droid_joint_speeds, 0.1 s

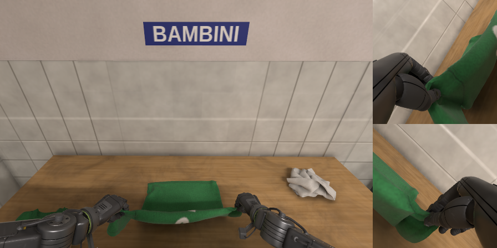R joints 30 50 -57 106 2 -42 64, 557 -191 915, 36 9 -93, 92 14 37, 0, tips 14 37 105, 19 46 107, 3 39 106, -11 38 102, -23 40 92. L joints 91 69 -124 127 -1 -32 80, 481 197 993, 36 -8 -93, -79 51 -35, 0, tips 11 -44 100, 15 -50 106, 3 -46 104, -11 -42 102, -23 -44 92. Torso joints 816. Base. Head 0 30. Camera 144 0 1511, 87 0 -50, 0 -100 0

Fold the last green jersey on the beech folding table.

[-0.18, 0.05, 0.00, 0.09, -0.08, -0.02, 0.07, 1.00, 0.000, 0.000, 0.000, 0.000, 0.000, 0.000, 0.000, 0.000, 0.000, 0.000, 0.000, 0.000, 0.000, 0.000, 0.000, -0.28, 0.06, -0.01, 0.16, -0.22, -0.22, 0.07, 1.00, 0.000, 0.000, 0.000, 0.000, 0.000, 0.000, 0.000, 0.000, 0.000, 0.000, 0.000, 0.000, 0.000, 0.000, 0.000, 0.000, 0.000, 0.000, 0.00, 0.00, 0.00]
